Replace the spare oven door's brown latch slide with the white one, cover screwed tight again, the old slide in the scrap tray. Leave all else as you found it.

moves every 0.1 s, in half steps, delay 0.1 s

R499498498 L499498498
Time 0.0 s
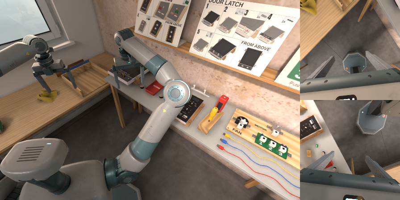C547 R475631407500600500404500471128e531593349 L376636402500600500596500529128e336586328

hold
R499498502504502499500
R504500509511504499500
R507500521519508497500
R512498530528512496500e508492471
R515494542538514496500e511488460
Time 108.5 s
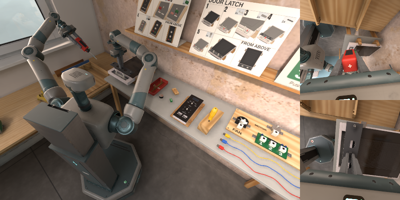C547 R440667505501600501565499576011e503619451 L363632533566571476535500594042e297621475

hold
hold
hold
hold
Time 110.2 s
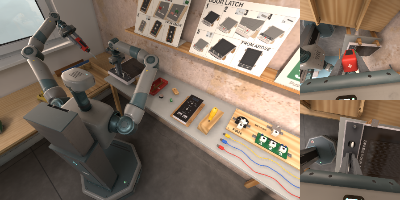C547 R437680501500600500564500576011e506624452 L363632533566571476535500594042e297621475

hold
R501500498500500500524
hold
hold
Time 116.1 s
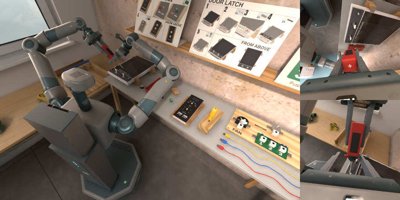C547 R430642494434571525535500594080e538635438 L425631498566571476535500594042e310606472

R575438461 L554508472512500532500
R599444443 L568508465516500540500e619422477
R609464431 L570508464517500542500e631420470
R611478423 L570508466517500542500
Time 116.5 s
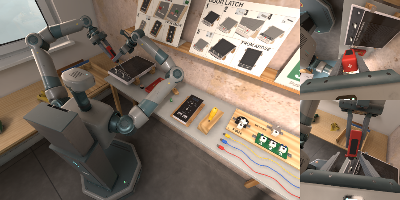C547 R442634488434571525535500594080e543633432 L434633494553583480535501594042e322598471

R610486419 L566508467517500542500
R611488417e570526414 L566508467517500542500
R611490417e565524410 L566506467517500542500
R611490417e560528411 L566506467517500542500
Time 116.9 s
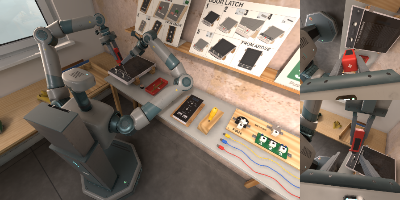C547 R461631476434570525535500594080e555636419 L445635489531594488535501594042e344586465

R611490417e554528411 L566506467517500542500
R610490419e550530410 L563504468517500542500
R590492432 L551504473515500535500
R556494458 L532500482
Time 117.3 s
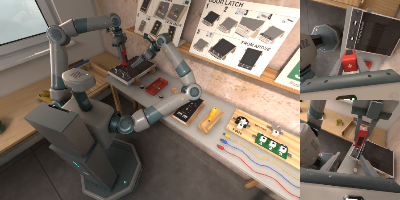C547 R479630463433570525535500594080e564641404 L456636484507600497535501594042e369581457

L511500491506500510500
hold
R494498498
hold
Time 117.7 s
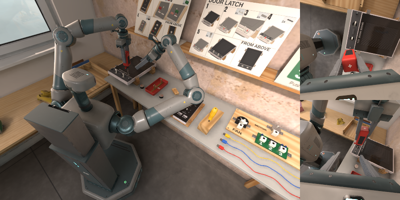C547 R484629459434571525535500594080e567642398 L459637483500600500535500594042e379581454

hold
hold
L496496501
R494498500 L494496500
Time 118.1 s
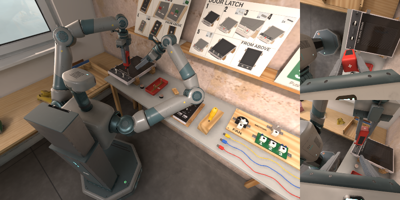C547 R485629459434571525535500594080e567642398 L459637483499600500535500594042e380581454

L494496500
hold
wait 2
L496504499
L496512501
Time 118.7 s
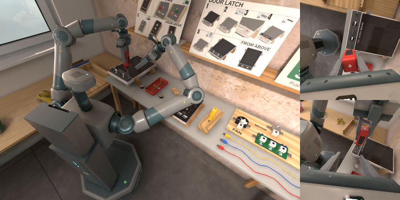C547 R484629459434571525535500594080e567642398 L459637483500600500535500594042e379581454

L496518501
L496518501
L496518499
L496516499
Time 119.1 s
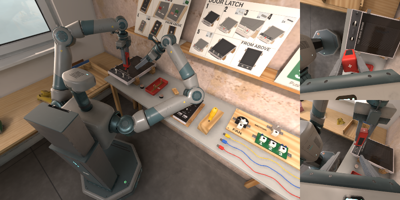C547 R484629459434571525535500594080e567642398 L458640483500600500535500594042e379582455

L497516497500498500500
L498522499
L498522499
hold
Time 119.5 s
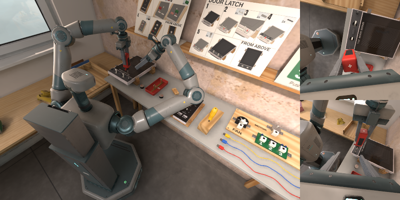C547 R484629459434571525535500594080e567642398 L458640483500600501534499594042e378581455

hold
hold
hold
hold
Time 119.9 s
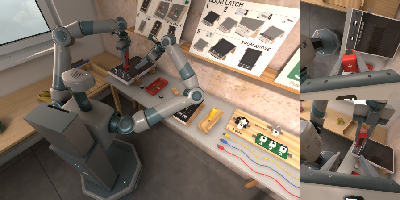C547 R484630459434571525535500594080e567642398 L458640483500600501534499594042e378582455

hold
hold
hold
hold
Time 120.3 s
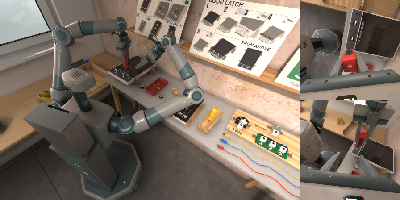C547 R484629459434571525535500594080e567642398 L458641483500600501534499594042e378582455

hold
hold
hold
hold
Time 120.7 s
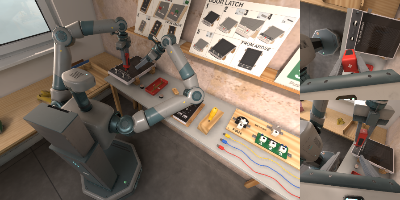C547 R484629459434571525535500594080e567642398 L458641483500600501534499594042e378582455

L498518499
hold
hold
hold
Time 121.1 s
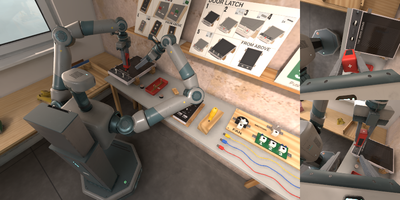C547 R484629459434571525535500594080e567642398 L458641483500600501534499594042e378582455

hold
hold
hold
hold
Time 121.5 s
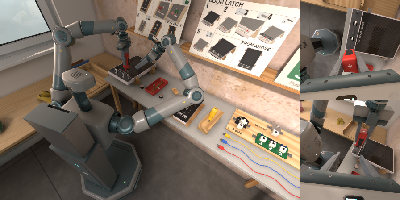C547 R484629459434571525535500594080e567642398 L458641483500600501534499594042e378582455

hold
hold
hold
hold
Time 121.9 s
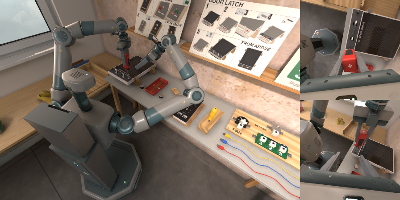C547 R484629459434571525535500594080e567642398 L458641483500600500533500594042e378582455

hold
hold
hold
hold
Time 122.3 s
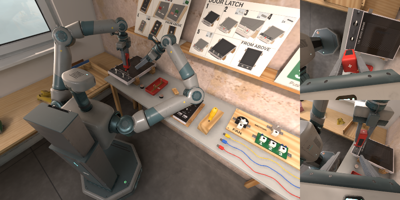C547 R484629459434571525535500594080e567642398 L458641483500600500532500595042e378582455

hold
L499504498499502502500
L499496498499498502500
L499484498500492500500
L496472499500488500500
